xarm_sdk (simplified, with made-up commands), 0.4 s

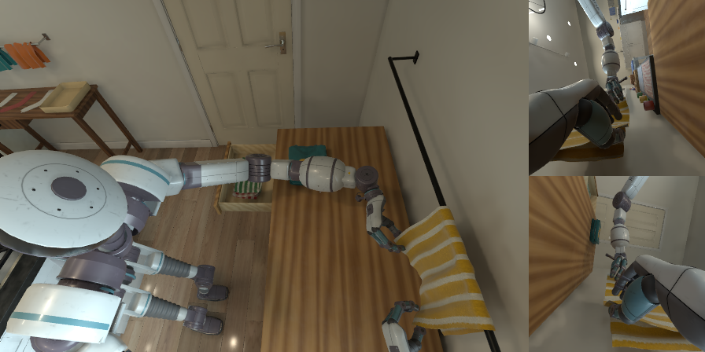R 954 -83 989, 70 64 -33, -58 77 27, 21, tips 22 38 153, 30 79 154, 6 79 154. L 951 139 989, 73 -60 -32, 54 80 -26, 20, tips 22 -37 153, 30 -77 155, 6 -79 154. Base. Camera 627 -219 1886, -15 57 -81, 99 10 -12
right.set_servo_cartesian([953.9, -83.3, 989.3, 141.2, 64.6, -179.3])
right.set_gripper_position(148)
right.move_thumb(21.9, 37.6, 153.2)
right.move_index(30.0, 78.8, 154.2)
right.move_middle(5.9, 78.8, 154.2)
left.set_servo_cartesian([950.9, 139.5, 989.2, -141.0, 65.6, -177.8])
left.set_gripper_position(145)
left.move_thumb(21.7, -37.3, 153.2)
left.move_index(30.0, -77.2, 154.7)
left.move_middle(5.8, -78.9, 154.2)
base.move(0.0, 0.0, 0.0)

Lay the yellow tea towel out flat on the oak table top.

right.set_servo_cartesian([957.8, -88.3, 988.5, 141.3, 64.6, -179.3])
right.set_gripper_position(69)
right.move_thumb(21.8, 43.9, 153.2)
right.move_index(30.0, 74.0, 154.2)
right.move_middle(5.9, 71.3, 154.2)
left.set_servo_cartesian([954.8, 145.1, 987.3, -141.1, 65.6, -177.9])
left.set_gripper_position(48)
left.move_thumb(21.8, -43.9, 153.2)
left.move_index(30.0, -69.2, 154.8)
left.move_middle(5.8, -70.6, 154.3)
base.move(0.1, 0.0, 0.0)
